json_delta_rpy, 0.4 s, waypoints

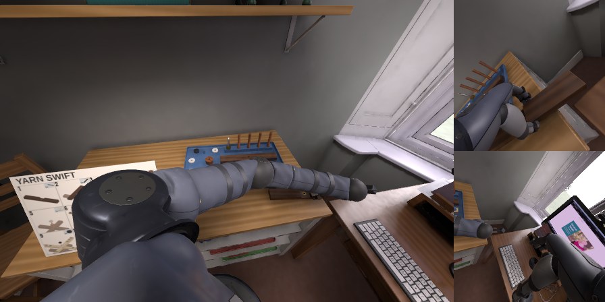R 481 -200 407, 0 0 -100, 100 6 0, 96, tips 15 -12 123, 21 106 124, 4 106 125, -13 107 122, -28 104 102. L 644 51 25, -5 6 -100, -68 -74 -1, 38, tips 15 -21 124, 23 -74 125, 6 -74 125, -10 -43 56, -22 -41 51. Base. Head 46 44. Camera 108 59 638, 50 52 -69, 72 -69 0

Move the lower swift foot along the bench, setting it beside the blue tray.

{"right": {"position": {"x": -0.3, "y": 0.1, "z": 0.1}}, "left": {"position": {"x": 0.0, "y": 0.2, "z": -4.7}, "rotation": {"roll": 0.0, "pitch": 0.1, "yaw": 0.0}, "grip": 0.24, "thumb": {"thumb_x": 3.4, "thumb_y": -36.0, "thumb_z": -13.0}, "index": {"index_x": -1.0, "index_y": 19.6, "index_z": -4.8}, "middle": {"middle_x": -0.7, "middle_y": 18.8, "middle_z": -7.6}, "ring": {"ring_x": -0.1, "ring_y": -0.2, "ring_z": -0.4}, "little": {"little_x": 0.4, "little_y": 0.0, "little_z": 0.1}}}
